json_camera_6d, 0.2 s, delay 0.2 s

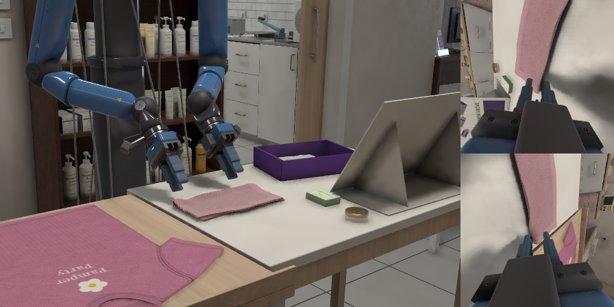R -126 71 1433, 43 81 -39, 43 -56 -71, 25. L 11 47 1532, 42 83 -36, -48 54 69, 22. Base. Camera 1272, 2 -97 -26
{"right": {"position": [-0.126, 0.071, 1.433], "rotation": [0.795, -0.138, 0.591, 0.427, -0.565, -0.706], "gripper": 0.025}, "left": {"position": [0.011, 0.047, 1.532], "rotation": [-0.773, 0.115, -0.624, -0.478, 0.541, 0.692], "gripper": 0.022}, "base": [0.000, 0.000, 0.000]}

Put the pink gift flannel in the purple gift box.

{"right": {"position": [-0.138, 0.048, 1.424], "rotation": [0.795, -0.141, 0.590, 0.446, -0.525, -0.725], "gripper": 0.028}, "left": {"position": [0.011, 0.034, 1.522], "rotation": [-0.679, 0.072, -0.731, -0.622, 0.473, 0.624], "gripper": 0.029}, "base": [0.000, 0.000, 0.000]}
